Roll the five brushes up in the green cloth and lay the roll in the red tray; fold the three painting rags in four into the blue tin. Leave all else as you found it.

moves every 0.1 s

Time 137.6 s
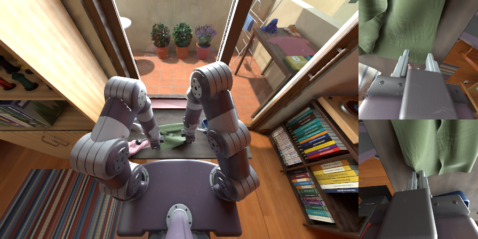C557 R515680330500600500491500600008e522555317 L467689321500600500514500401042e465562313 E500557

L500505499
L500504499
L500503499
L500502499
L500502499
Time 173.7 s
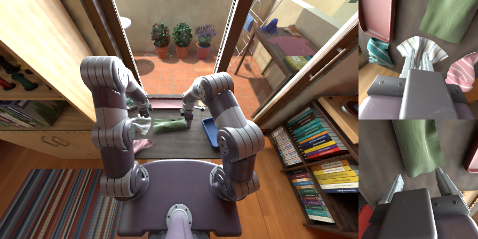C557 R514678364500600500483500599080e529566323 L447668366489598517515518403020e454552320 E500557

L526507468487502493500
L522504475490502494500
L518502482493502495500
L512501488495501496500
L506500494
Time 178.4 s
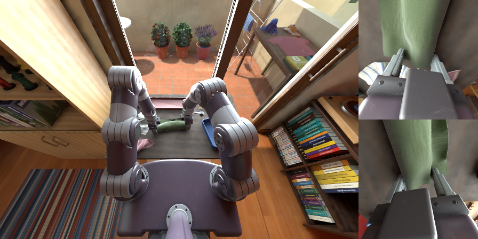C557 R515690364500600501483499599066e528575327 L459691353500600500513500401066e458567333 E500557

R500500499500500500494 L501499499500500500494
hold
R501500499499500500494 L500499499500500500494
hold
R500500499500500500494 L500500499500500500494
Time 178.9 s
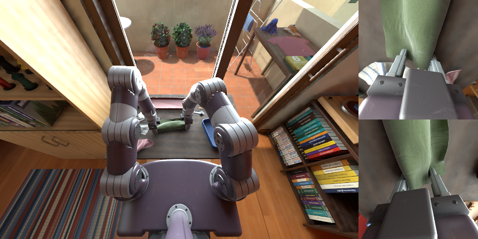C557 R515690364500600500483500599054e528575327 L459691353500600500513500401054e458567332 E500557

hold
R501500498500500500494 L501499499500500500494
hold
R500500499500500500494 L500500499500500500494
hold
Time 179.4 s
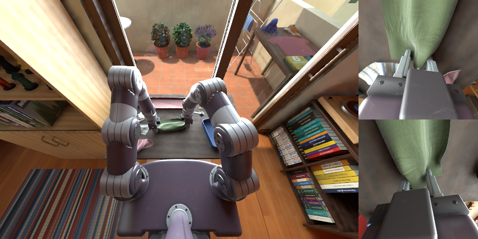C557 R515690364500600501483499599036e528575327 L459691353500600500513500401036e458567332 E500557

R500500499500500500494 L500500499500500500494
hold
R500500499499500500494 L500500499500500500494
hold
R501500499500500500494 L500500499500500500494
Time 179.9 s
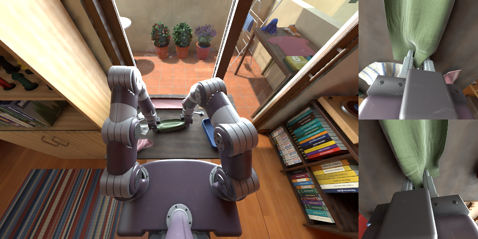C557 R514690364500600500484500599025e527575327 L459691353500600500513500401025e458567332 E500557

hold
R500500499500500500494 L501500499499500500494
hold
R500500499500500500495 L500501500500500500495
hold
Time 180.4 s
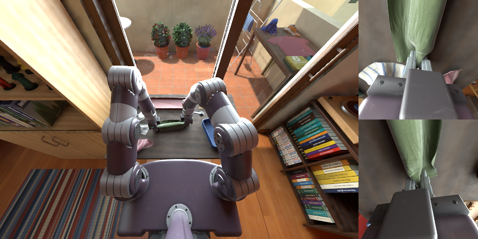C557 R514690364500600501484499599014e527575327 L459691354500600500513500401014e458567333 E500557

L500500499500500500495
hold
R501500499500500500495
hold
hold
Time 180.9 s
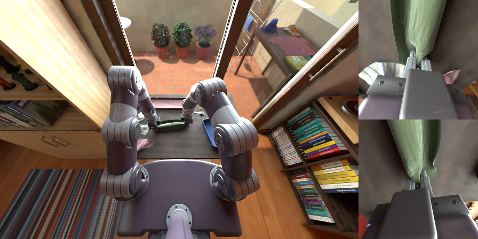C557 R515690364499600501483499599014e528575327 L459691354500600500513500401014e458567332 E500557

hold
hold
hold
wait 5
R500496499 L500497499
R500493499 L500494499
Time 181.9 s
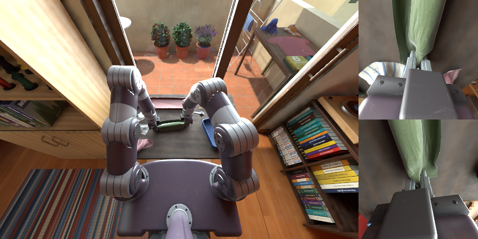C557 R514690364500600501484499599014e528575327 L459690353500600500513500401013e458566332 E500557

R500490500 L500492499500500500504
R500490500 L500491499
R500490500 L500491499500500500504
R500490500500501500500 L500491500
R500490501 L500491501
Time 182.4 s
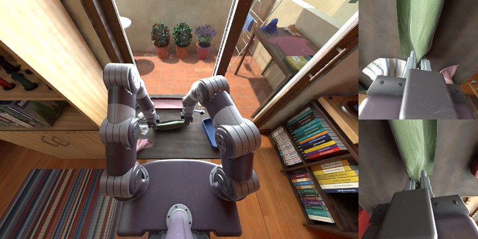C557 R514685364500600501484499599014e528571325 L459686354500600500513500401012e458563330 E500557

R500490501 L499490502501501500500
R499489502501501500500 L499490503
R499489502 L499490504
R499489502501501500500 L499491504501501500500
R499489502501502500500 L499491504
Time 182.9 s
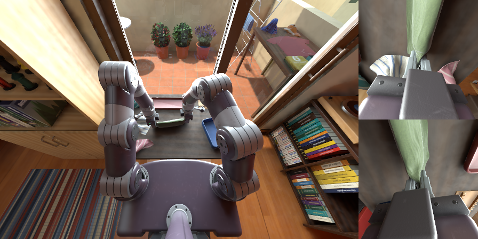C557 R514680365500600502486498599014e529568324 L458681356500600502511501401012e457560327 E500557

R498489502 L498491504
R498489502501501500500 L498490504501501500500
R499489503501501500500 L499491504
R499490502501501500500 L499491504
R500493501 L499491504501501500500
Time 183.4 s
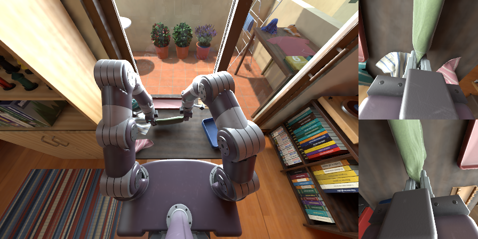C557 R513674367500600504488496599014e529565322 L457677358500600502510502401012e456557325 E500557

L499491504
L499494502
L500497500
hold
hold
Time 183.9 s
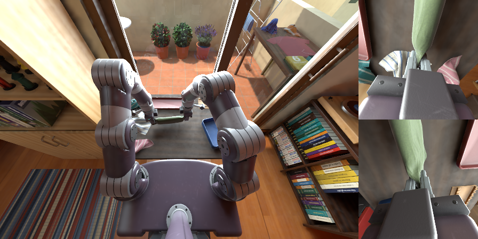C557 R513674367500600504488496599014e529565322 L457675359500600503509503400012e456556324 E500557

hold
hold
hold
hold
hold
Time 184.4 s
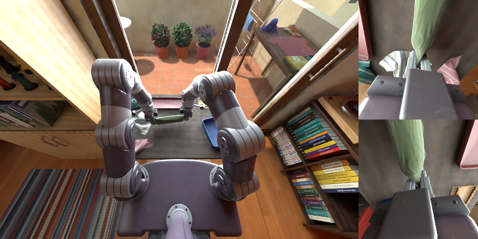C557 R513674367500600503488497599014e529565322 L457675359500600503509503400012e456556324 E500557

hold
hold
hold
hold
hold
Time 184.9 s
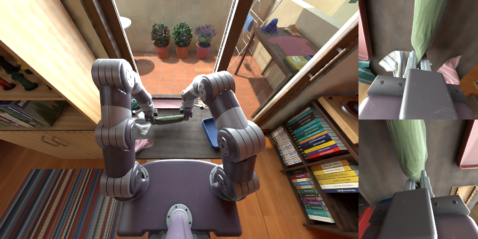C557 R513674367500600503488497599014e529565322 L457675359500600503509503400012e456556324 E500557

hold
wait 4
R500499500 L500499500
R497500506501501500500 L498499505501501500500
R495500512502502500500 L496499511
R493500516502502500500 L495499514502501500500
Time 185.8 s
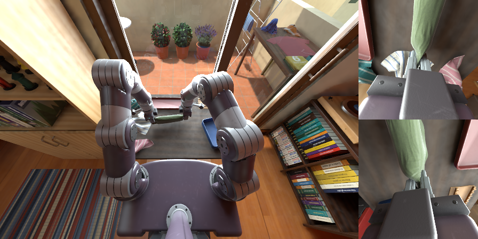C557 R512674370500600504489496599014e528566323 L456675362500600504508504400012e455557325 E500557

R493499517503502500500 L495499515
R493500516503502500500 L495499514502501501500
R494500516503502501500 L495499514
R494499516502503501500 L495499514502502500500
R494499516502503500500 L495499514
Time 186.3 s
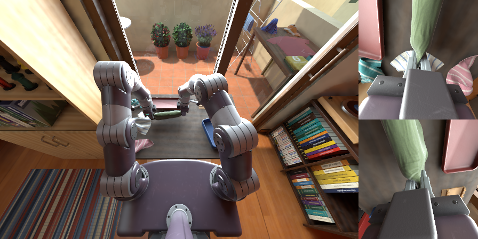C557 R508675378500600508493492599014e526570326 L453675370500600506507506400012e454560327 E500557

R493500515502502500500 L495499514502501500500
R494500515503502501500 L496499514502501500500
R495501514 L496499514502502500500
R496502514502502500500 L495498514
R496503514502502500500 L495499514501501500500
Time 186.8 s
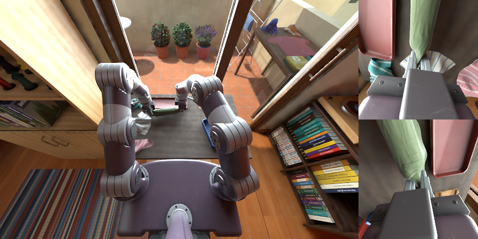C557 R505675387500599511497489599014e525575329 L450676378500600509504509400012e452563330 E500557

R496503514503501500500 L496500514502501500500
R497503514503501500500 L497500514
R497502514 L497501512502501501500
R498503515502501501500 L497501512
R499503516503501501500 L497501512501501500500
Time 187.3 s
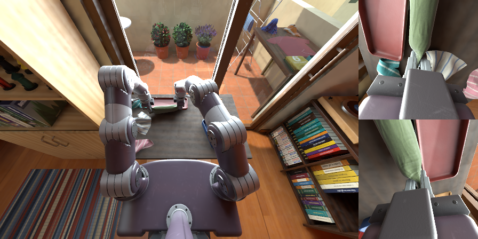C557 R503677395500599515499485599014e524581332 L448677385500599511503511401011e451567332 E500557

R500502516503500500500 L498501512502501500500
R500501516503500500500 L498502512502501500500
R500501516 L498502512502501500500
R500502515502500500500 L498501513502501500500
R500503511502500500500 L498501514502501500504
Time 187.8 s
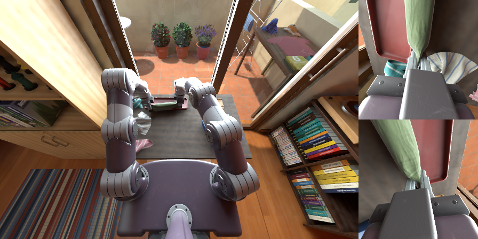C557 R503679403500598518499482598014e524588336 L447678392500599514501514401011e450571335 E500557

R500503508502500500500 L499501515502501500500
R500503506 L499501516502501500500
R500503504501500500500 L500501516503500500500
R501504504 L500501516503500500500
R501504504501500500500 L500502514503500500500
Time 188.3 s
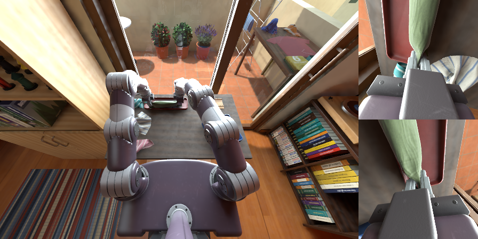C557 R502681407500598520499480598014e523593337 L446679401500599517501517401011e450577338 E500557

R501504504 L500502511
R500504504501500500504 L500503508
R500504504 L501502507501500500500
R500504504501500501500 L501503505502500500500
R501504504 L501504504
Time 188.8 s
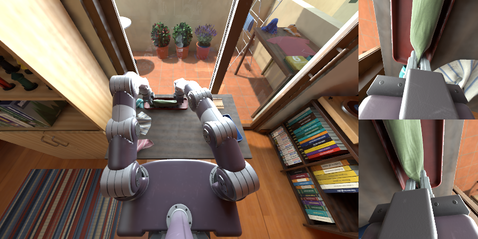C557 R502684410500598521499479598013e523597339 L446681406500598520501520402011e450581340 E500557

R501505504501500500500 L500504504
R501505504 L500504504
R501504504501500500500 L500504504501500500500
R501503503 L501504505
R501503503501500500500 L501504504501500501500
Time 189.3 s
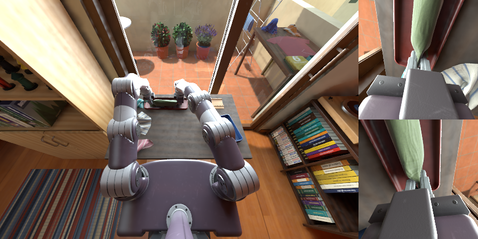C557 R502687413500597522499478597013e523602340 L446684409500598521501521402011e450585341 E500557

R501503502 L501504504
R500502502 L501504505501500500500
L500504504501500500500
R501501499 L500504504501500500500
L500504503
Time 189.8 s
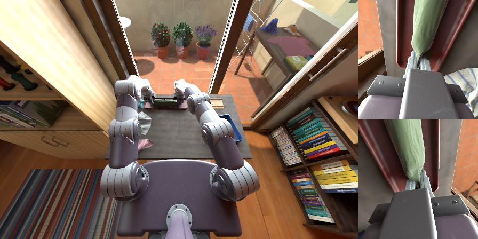C557 R502688414500597523499477597013e523604340 L446687412500598522501522402011e450589343 E500557

L500504503
L500503502
L501502502
hold
hold
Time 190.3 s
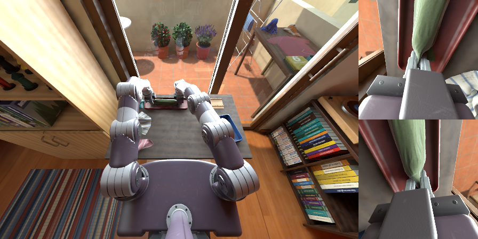C557 R502688414500597523499477597013e523605340 L446688413500598522501522402011e450592343 E500557

hold
hold
hold
hold
hold
hold
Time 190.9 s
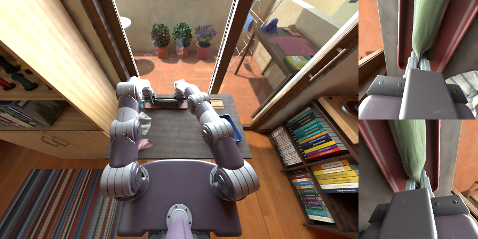C557 R502688414500597523499477597013e523605340 L446688413500597522501522403010e450592343 E500557

R500498497500500500523 L500500497500500500526
R500498496 L500500496
hold
hold
hold
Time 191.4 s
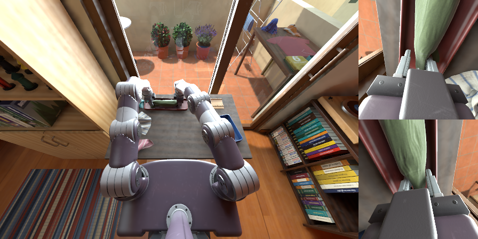C557 R502688413500597523499477597036e523603340 L445688412500598522501522402036e450591343 E500557

hold
hold
R503496498 L499495498
R505492497 L497492498
R506489498 L496489498
R506489497 L496488497
